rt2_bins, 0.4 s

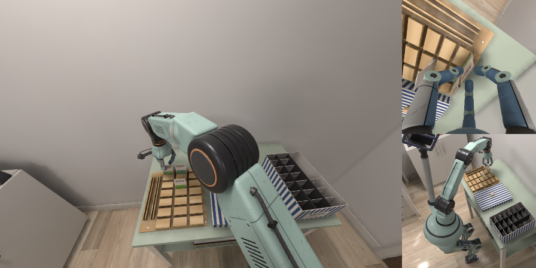R 495 345 78, 0 0 -100, 100 -1 0, 24, tips 0 -21 147, 17 10 147, -17 10 146. Base. Camera 62 203 622, 77 -6 -64, -8 -100 0

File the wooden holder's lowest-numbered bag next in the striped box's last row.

0 128 129 126 128 128 128 216 128 130 128 126 126 128 129 127 128 128 128 128
